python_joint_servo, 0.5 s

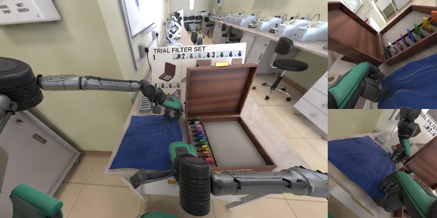R joints 74 24 -88 135 27 -99 83, 335 55 15, 1 1 -100, 95 33 1, 24, tips 15 28 124, 21 67 125, 4 67 126, -12 67 122, -28 69 109. L joints 117 48 -121 102 103 -31 -17, 552 110 15, 6 2 -100, -49 87 -2, 16, tips 15 -31 124, 21 -62 125, 4 -63 125, -12 -63 122, -28 -65 109. Torso joints 175. Base. Head 17 31. Camera 178 26 425, 70 25 -67, 28 -96 -6
right.servo_j([1.298, 0.411, -1.533, 2.362, 0.471, -1.720, 1.449])
right.gripper.move(0.024)
right.move_thumb(0.015, 0.028, 0.124)
right.move_index(0.021, 0.067, 0.125)
right.move_middle(0.004, 0.067, 0.126)
right.move_ring(-0.012, 0.067, 0.122)
right.move_little(-0.028, 0.069, 0.109)
left.servo_j([2.034, 0.837, -2.104, 1.772, 1.797, -0.544, -0.292])
left.gripper.move(0.016)
left.move_thumb(0.015, -0.031, 0.124)
left.move_index(0.021, -0.062, 0.125)
left.move_middle(0.004, -0.063, 0.125)
left.move_ring(-0.012, -0.063, 0.122)
left.move_little(-0.028, -0.065, 0.109)
torso.move(0.175)
base.move(0.000, 0.000, 0.000)
head.move(0.294, 0.534)

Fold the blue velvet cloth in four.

right.servo_j([1.325, 0.339, -1.427, 2.313, 0.550, -1.846, 1.488])
right.gripper.move(0.041)
right.move_thumb(0.015, 0.019, 0.125)
right.move_index(0.021, 0.075, 0.125)
right.move_middle(0.004, 0.075, 0.126)
right.move_ring(-0.012, 0.075, 0.122)
right.move_little(-0.028, 0.077, 0.109)
left.servo_j([2.143, 0.904, -2.145, 1.868, 1.678, -0.581, -0.065])
left.gripper.move(0.041)
left.move_thumb(0.015, -0.019, 0.124)
left.move_index(0.021, -0.075, 0.125)
left.move_middle(0.004, -0.075, 0.125)
left.move_ring(-0.012, -0.074, 0.122)
left.move_little(-0.027, -0.076, 0.109)
head.move(0.292, 0.535)
